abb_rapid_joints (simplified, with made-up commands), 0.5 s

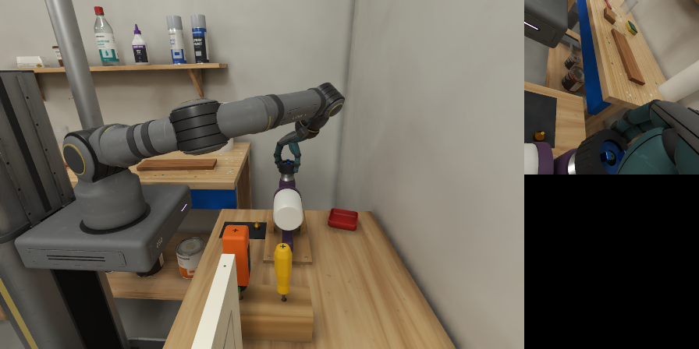R joints 21 75 85 65 -38 95 -93, 467 193 223, 0 0 -100, -75 66 0, 44, tips 12 11 105, 18 68 105, 3 67 106. Torso joints 565. Base. Camera 452 -501 486, -8 92 -38, 100 7 -2
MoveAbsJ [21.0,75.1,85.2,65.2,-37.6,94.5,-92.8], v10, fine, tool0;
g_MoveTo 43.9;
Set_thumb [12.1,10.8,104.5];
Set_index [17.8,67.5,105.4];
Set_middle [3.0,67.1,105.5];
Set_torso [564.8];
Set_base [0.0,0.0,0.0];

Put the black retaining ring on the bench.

MoveAbsJ [23.9,68.7,89.1,66.7,-32.7,97.9,-88.1], v150, fine, tool0;
g_MoveTo 30.5;
Set_thumb [13.3,19.9,103.5];
Set_index [16.9,62.2,104.8];
Set_middle [3.8,63.6,105.0];
Set_base [0.0,-0.1,0.0];
